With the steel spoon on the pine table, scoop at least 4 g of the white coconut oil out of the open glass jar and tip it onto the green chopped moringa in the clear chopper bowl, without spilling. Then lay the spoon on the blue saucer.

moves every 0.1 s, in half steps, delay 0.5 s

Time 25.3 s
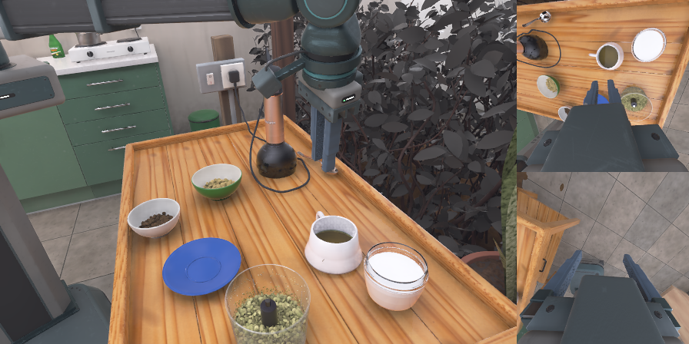C529 R410563239500600500426500432080e392500257 L525560369502595530551525418017e500500360

L523482628516446482500
L517482629516446482500
L513482629516446484500
L509480628518448484500
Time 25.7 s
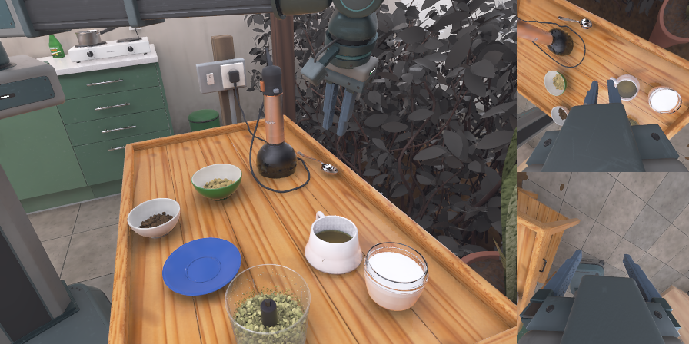C529 R410563238500600500426500432080e392500256 L533558396496592539582525449017e511500379

L505480628518448482500
L499480629521448481500
L494480624520450483500
L491480614518454484500
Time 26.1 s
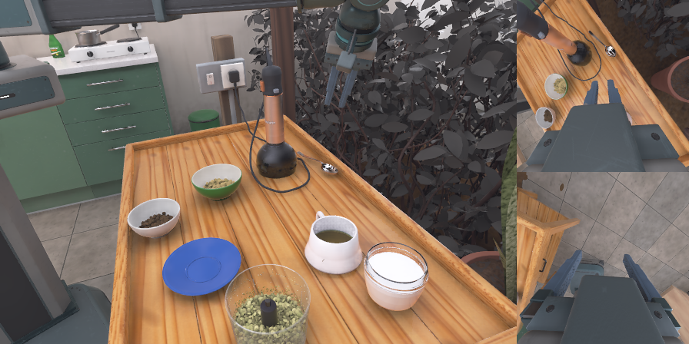C529 R410563238500600500426500432080e392500256 L538555424490587547598517489017e519500399

L492482590516464486500
L492486559511476491500
L494490529507488495500
hold
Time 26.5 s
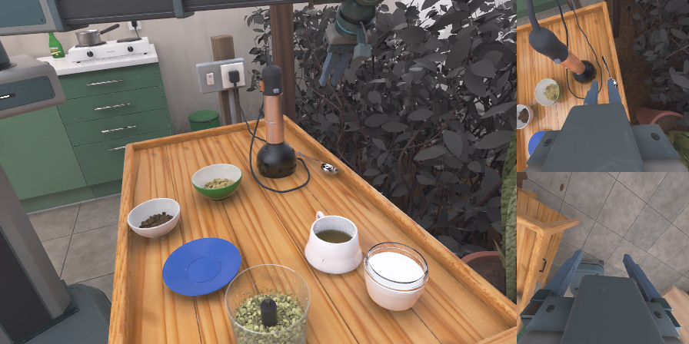C529 R410563239500600500426500432080e392500256 L539553449482583553597505525017e524500414

hold
L496496499
hold
hold
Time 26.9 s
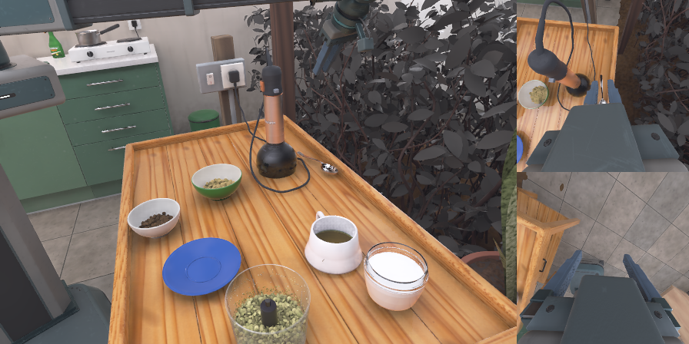C529 R410563239500600500426500432080e392500256 L537550466475579556588494548017e527500430

L496496499
L494494499
hold
hold
hold
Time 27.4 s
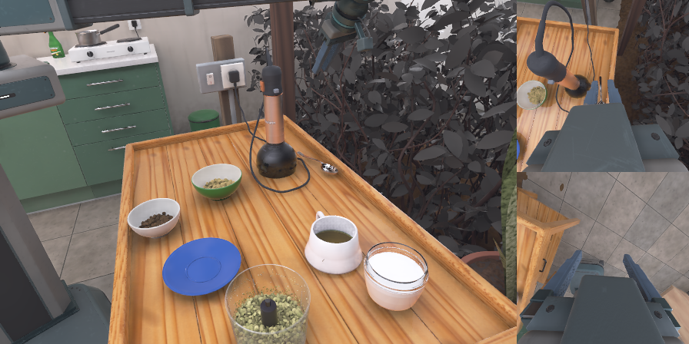C529 R410563239500600500426500432080e392500256 L537550466476579556588493548017e527500431

R498498500 L498498502
R498504500e500508500 L498504502e504508501
R498514502e500518500 L498514500e502518500
R498526502e500528500 L498524500e502528498
R498534500e500538500 L498534500e502538498
R498542500e500542500 L496542499e502542502
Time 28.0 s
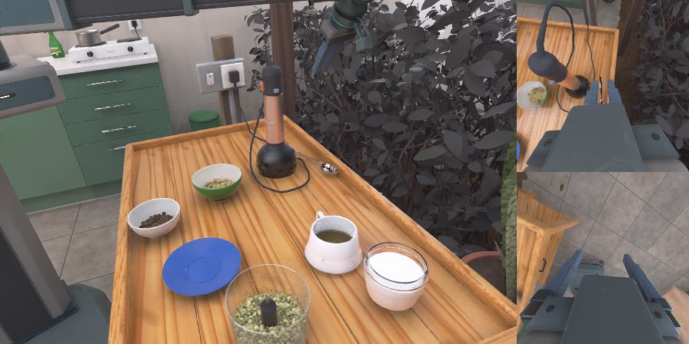C529 R410563238500600500426500432080e392500256 L537550466476579556588493548017e526500431

R496550499e500544500 L496548499e499544504
R496556499e500544500 L498552502e499544506
R498552500e500544500 L498548502e501544504
R498554502e500544500 L498548500e502544502
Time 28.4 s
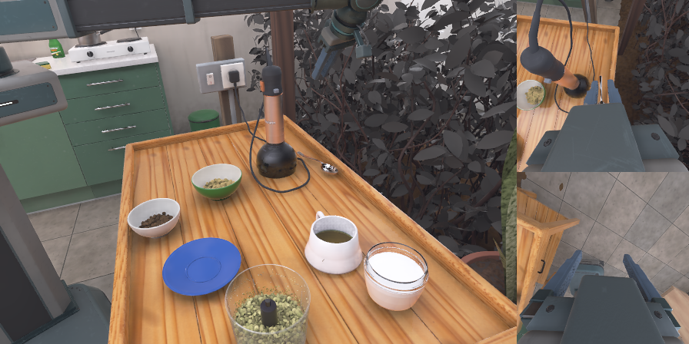C529 R410569239500600500426500432080e392506256 L537556466476579556588493548017e527506431

R498552502e500544500 L498546500e502544500
R498556500e500544500 L498548500e502544502
R498554500e500544498 L496548499e500544502
R498554500e500544500 L496548499e500544500
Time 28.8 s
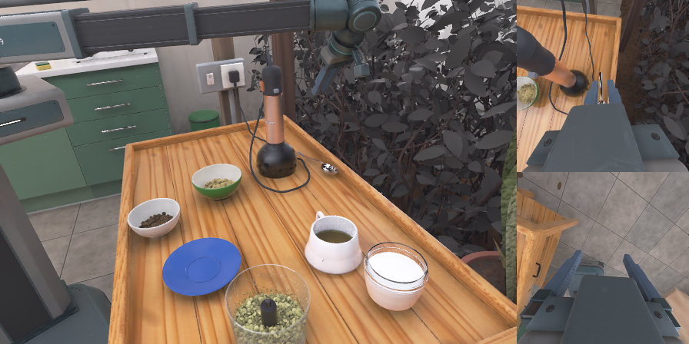C529 R410579238500600500426500432080e392516256 L537567466476580555588493548017e526516431

R498554500e500544500 L498546500e502544500
R498554500e500544500 L498546500e502544500
R498552502e500544500 L498546500e502544500
R498554502e500544500 L498548500e502544502
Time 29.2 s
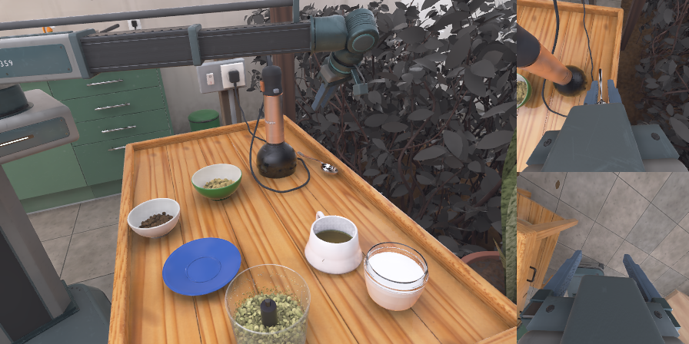C529 R410589239500600500426500432080e392526256 L537577466476580555588493548017e526526431

R498552500e500544500 L498546500e502544500
R498552500e500544498 L496546501e502544500
R496554499e500544500 L496548499e502544502
R496554499e500544500 L498546500e502544502
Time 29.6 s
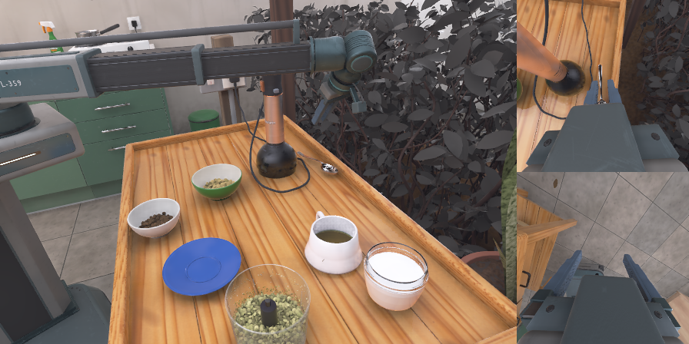C529 R410599239500600500426500432080e392536256 L537587466476580555588493548017e526536431

R498554500e500544500 L498546500e504544501
R498552500e500544500 L498546500e502544500
R498546500e500544500 L498540500e504544499
R498538500e500540500 L498532500e505540495
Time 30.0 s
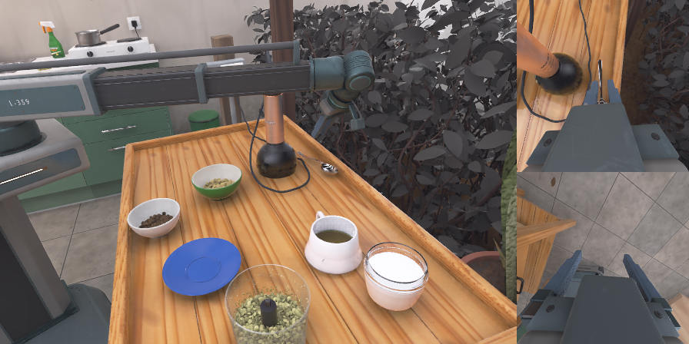C529 R410609239500600500426500432080e392546256 L537597466476580555588493548017e526546431

R498524500e500528500 L498520500e504528497
R498508502e500512500 Le502512500
Re500502500
hold
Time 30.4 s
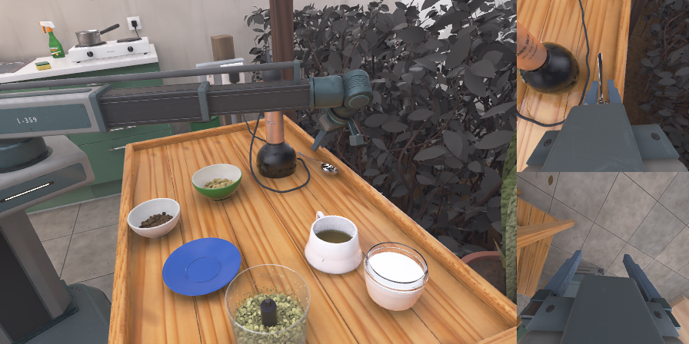C529 R410619238500600500426500432080e392556256 L537606466476580555588493548017e526556431

hold
L498498500
L498500502498500500500
L498502502494500497500
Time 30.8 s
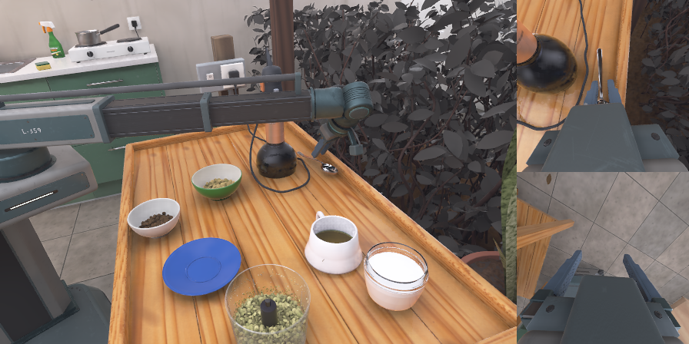C529 R410622239500600500426500432080e392560257 L537609466476579556588493548017e526560431

L494508501491502495500
R498496500 L492512501489506492500
L492514503485506492500
L494516503483504492500
L496514503485504492500
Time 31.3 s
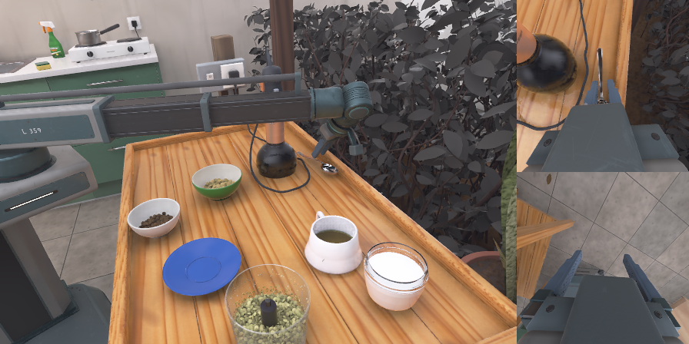C529 R410623239500600500426500432080e392560257 L537610466476580555588493548017e526560431

L496512499487502492500
L498508500489500494500
L498502500492500497500
L498498500
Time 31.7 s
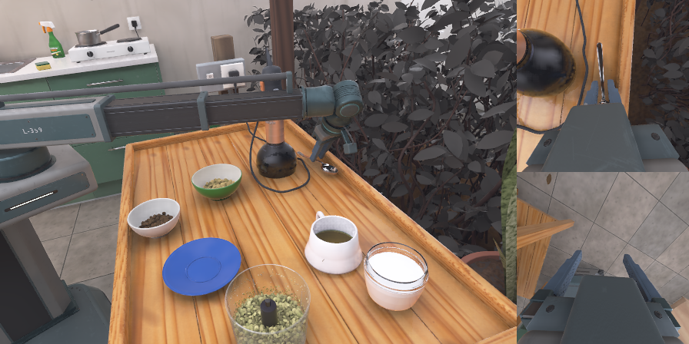C529 R410623239500600500426500432080e392560256 L536614467483586547589493545017e521560436

hold
L498496502
L498496502500500500483
hold
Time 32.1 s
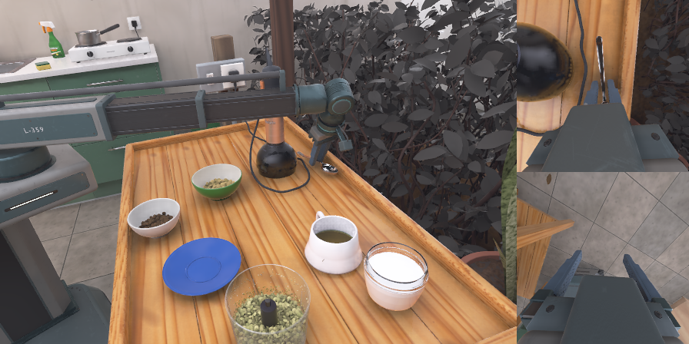C529 R410623239500600500426500432080e392560256 L536617467486591540589493545017e518560440

hold
hold
hold
hold
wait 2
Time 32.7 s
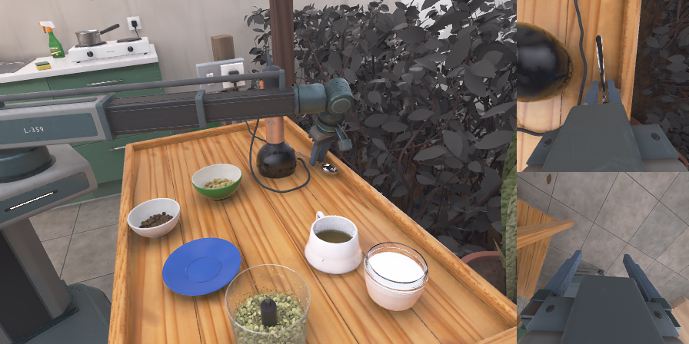C529 R410623239500600500426500432080e392560256 L535617467487591540589493545007e518560440

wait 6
L498494500503500494500
L496494499506500489500
L494490497509500481500
L494486497512500473500
L495480489516502468500
L501474478517504466500
L508474453514506470500
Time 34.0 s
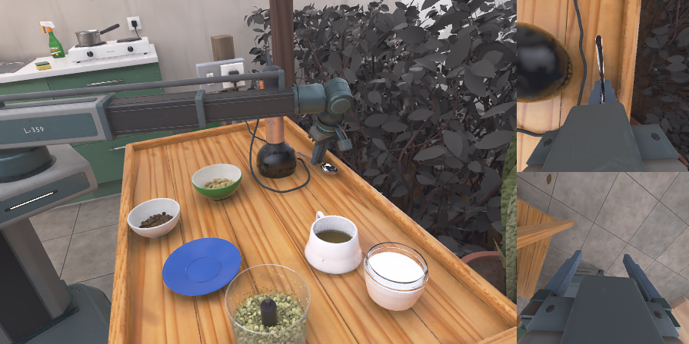C529 R410623239500600500426500432080e392560256 L535617467489590541589490545006e516560439

L513478429509506477500
L515484413506508489500
L516492409501510496500
L514496407500510500500
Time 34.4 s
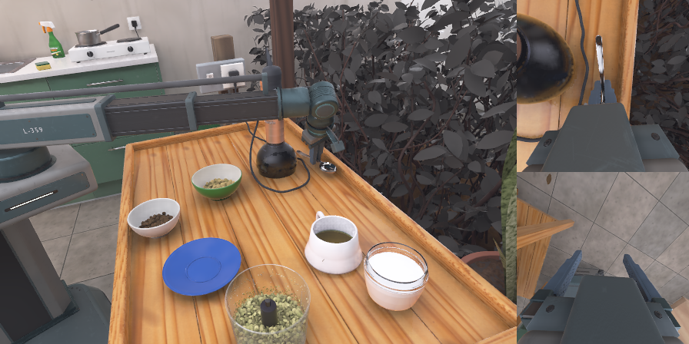C529 R410623239500600500426500432080e392560256 L535614465507586550585469542006e503560432

L512496407500510500500
L513496405498508500500
L510496407498508500500
L510496407500510500500
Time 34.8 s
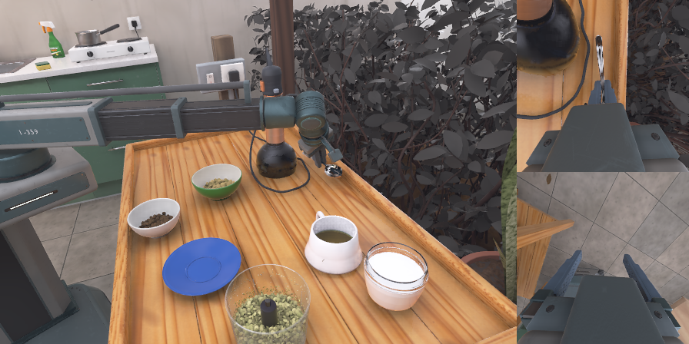C529 R410623239500600500426500432080e392560256 L538611449522581554582455535006e499560415

L510496409500510502500
L510504411497508510500
L509512418494508517500
L506516442492506527500
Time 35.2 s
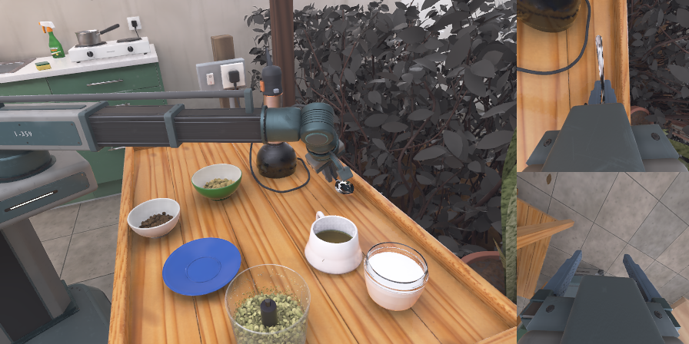C529 R410623239500600500426500432080e392560257 L542611428525581553584455530006e501560398

L500518468491502535500
L498514486489500535500
L497508496490500531500
L496502499493500523500
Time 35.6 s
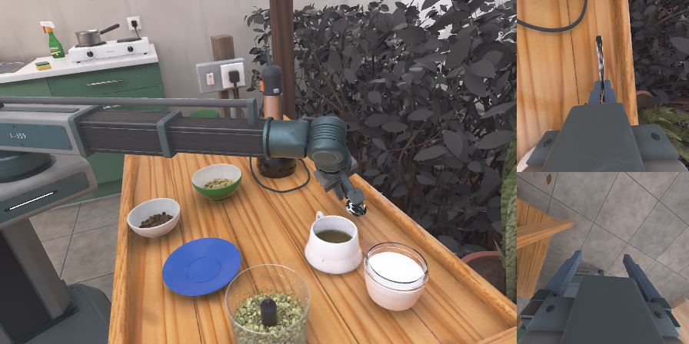C529 R410623239500600500426500432080e392560257 L544612409525583550588459524006e505560383

L498498500496500516518
hold
hold
hold
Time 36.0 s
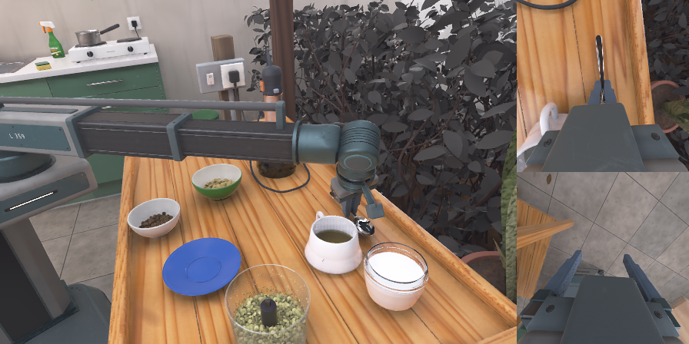C529 R410623239500600500426500432080e392560257 L545616402505589544595483524006e518560381

hold
hold
hold
hold
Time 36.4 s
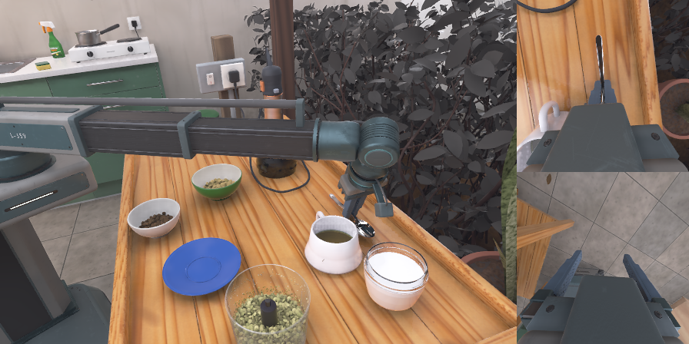C529 R410623239500600500426500432080e392560256 L544617402496591542597493525006e522560382

hold
hold
L492490501505500505500
L492482501513500508500
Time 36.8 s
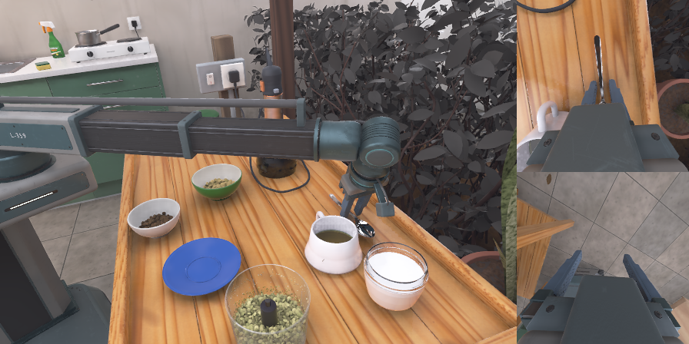C529 R410623239500600500426500432080e392560257 L545617402497591542597492524023e523560382

L494468503523500507500
L493456505532500502500
L493460505529498482500
L495472505518500458500
L497482506503504448500
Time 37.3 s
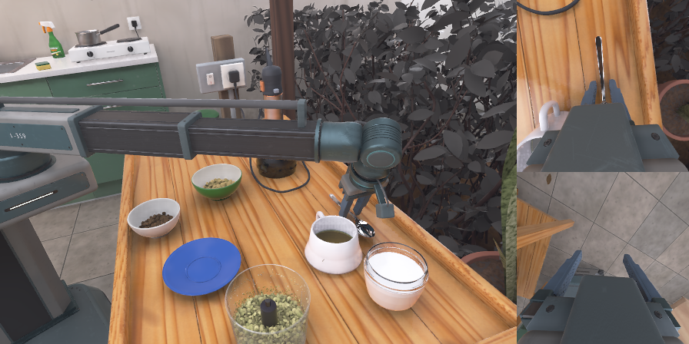C529 R410623238500600500426500432080e392560256 L544616402494588546597494524024e523560380

L499488504493508447500
L500494502482514451500
L498496502474520456500
L498498502469526462500
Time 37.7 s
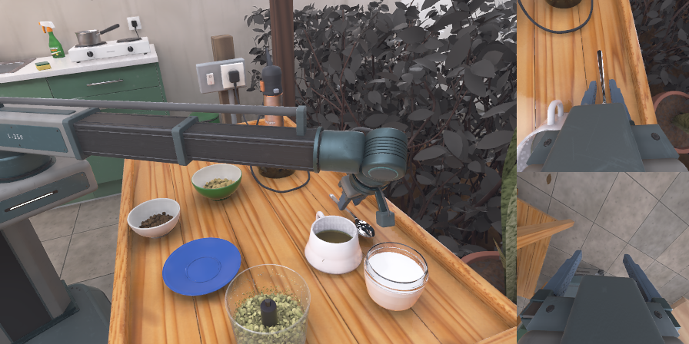C529 R410623239500600500426500432080e392560257 L543609403504578562595477522024e516560372

L498498500464530469500
L498500500460532479500
L496500499458534484500
L496498501457534490500
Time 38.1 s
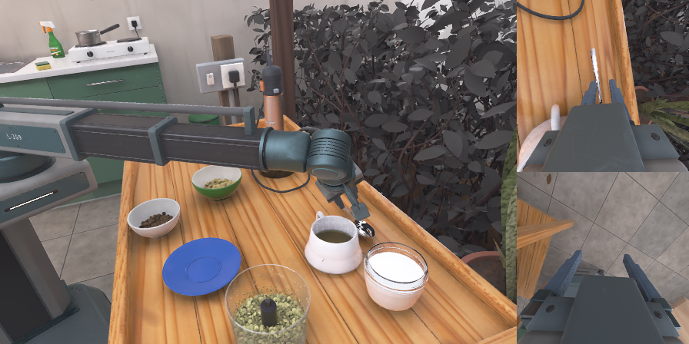C529 R410623239500600500426500432080e392560257 L544608403534577554584449519024e501560376

L496494503456532496500
L497494504453530504500
L500494502452528510500
L500494500453524518500
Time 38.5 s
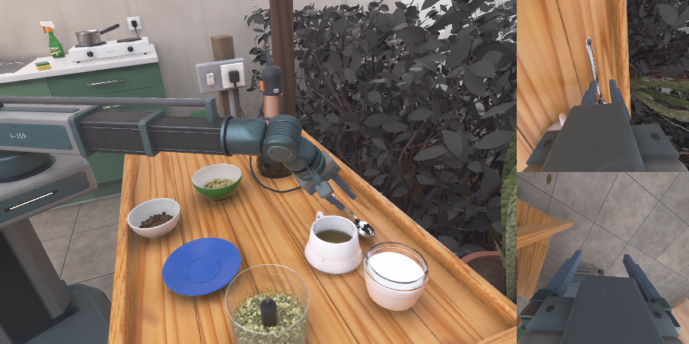C529 R410623239500600500426500432080e392560256 L543609403560578517576438518024e481560399

L500494498456520526500
L500496498461514535500
L498498500466510542500
L496500501476506545500
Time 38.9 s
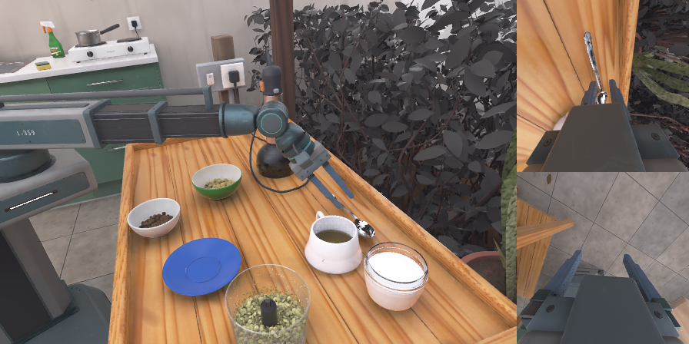C529 R410623239500600500426500432080e392560256 L543609404558578477581445521024e481560421

L496500503484502542500
L496498503492502533500
L496496503495500522500
L496496501499500510500
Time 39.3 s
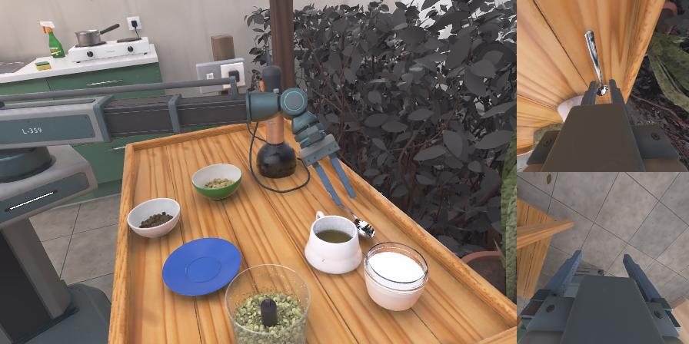C529 R410623239500600500426500432080e392560256 L543609404535578448594474523024e496560436

hold
hold
hold
hold
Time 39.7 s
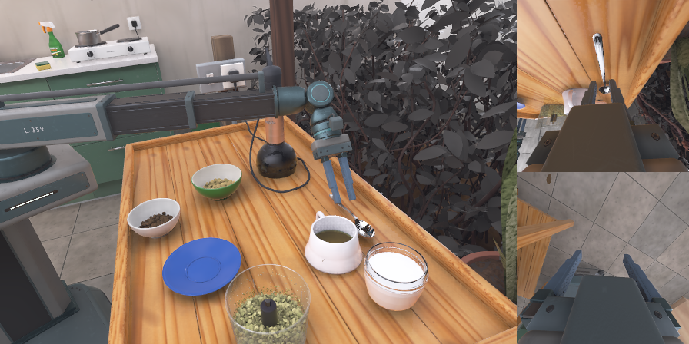C529 R410623239500600500426500432080e392560256 L543610405515579441597500524024e508560440

L500498500502500500493
L500502500506498501500
L500508498510498501500
L503512496512496502500
L505514495516496502500
L503516496518498504500
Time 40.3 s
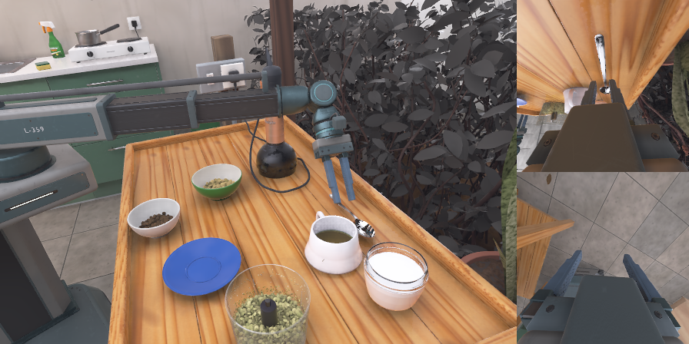C529 R410623239500600500426500432080e392560256 L543610405514579441597501523024e509560440

L500514498518498504500
L498512500516498504500
L498506500512500502500
L498502500
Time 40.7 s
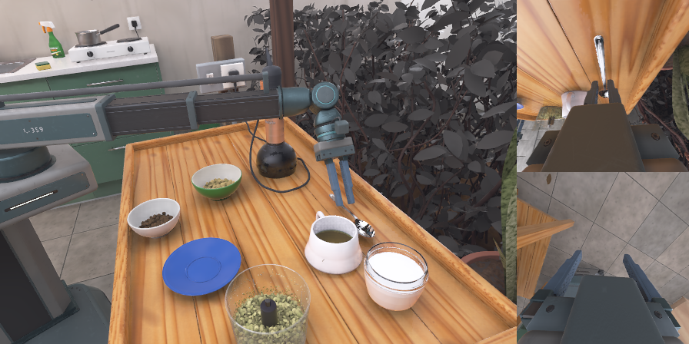C529 R410623239500600500426500432080e392560256 L543613404514584447597500526017e510560435

L498498502504500501500
hold
hold
L498496500500500500483
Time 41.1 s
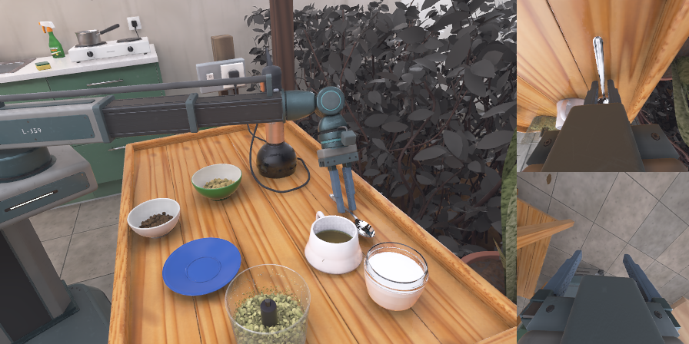C529 R410623239500600500426500432080e392560256 L544616404511590458596500527017e511560430

hold
hold
hold
hold
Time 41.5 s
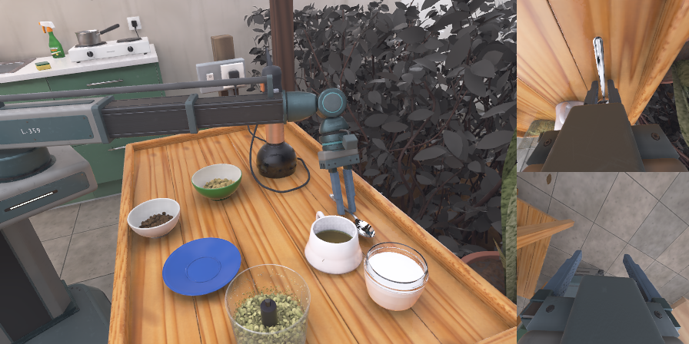C529 R410623239500600500426500432080e392560256 L544617404511591460596500526017e511560429

hold
hold
hold
hold
hold
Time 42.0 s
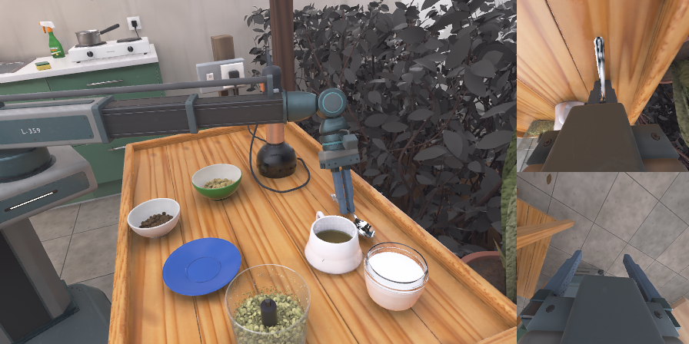C529 R410623239500600500426500432080e392560256 L544617404512591460596499527007e511560429

R498494500 L496492499
R498486500e500488500 L496484499e502488500
R498474500e500476500 L496472499e502476500
R498460502e500466500 L496460499e502466500
R498450502e500458500 L498448500e501458504
R498442500e500456500 L498440502e501456508
R498438500e502456498 L498438502e501456508
R498438500e500456500 L498440500e501456506
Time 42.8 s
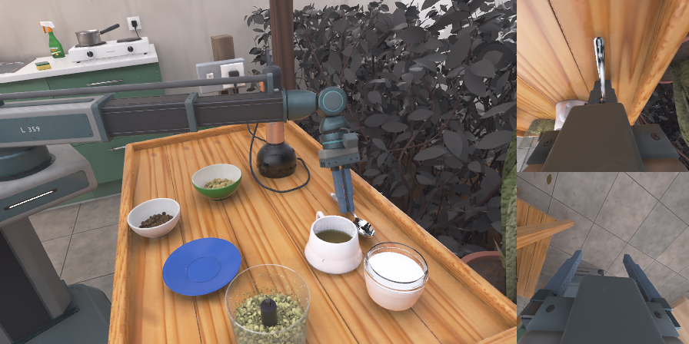C529 R410620238500600500426500432080e392557256 L544615404511591460596500526007e511557429

R498440500e500456500 L498442500e502456500
R498438500e500456500 L498440500e502456502
R498440500e500456500 L498442500e502456500
R498438502e500456500 L498440500e502456502
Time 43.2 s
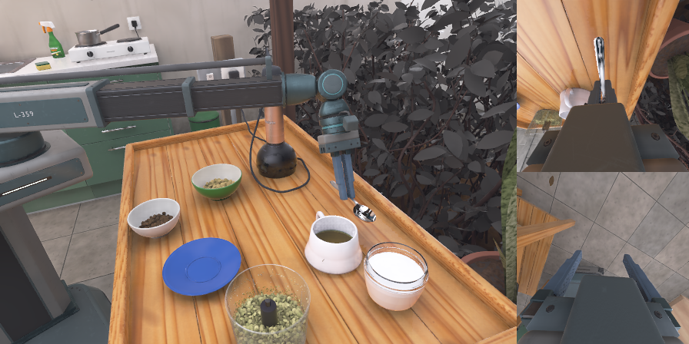C529 R410610239500600500426500432080e392548256 L544604404511590458596500526007e511548430

R498440502e500456500 L498442500e502456500
R498440500e500456500 L498442502e502456500
R498438500e500456498 L498442500e502456502
R498440500e500456500 L498442500e502456502
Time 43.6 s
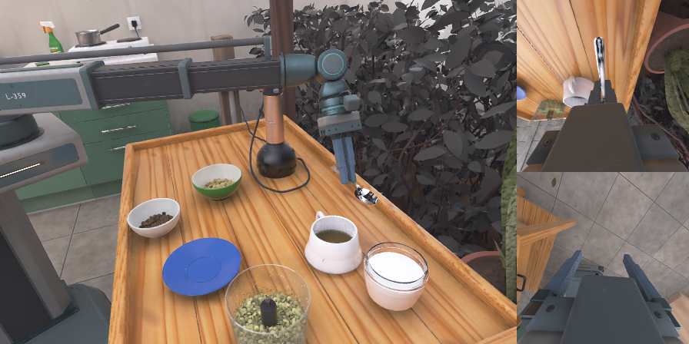C529 R410600238500600500426500432080e392538256 L544594404512590458596500526007e511538430

R498440500e500456500 L498442500e502456500
R498444500e500456500 L498446500e502456498
R498452502e500456500 L498454500e503456494
R498464502e500468500 L498466500e503468494
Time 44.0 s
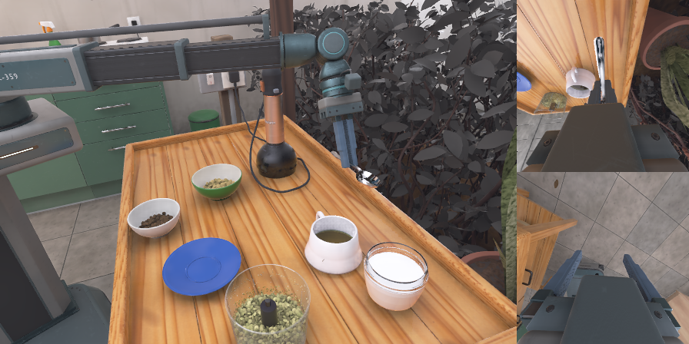C529 R410590238500600500426500432080e392528256 L544584404512590458596500526007e511528430

L498482502
R498496500
hold
hold
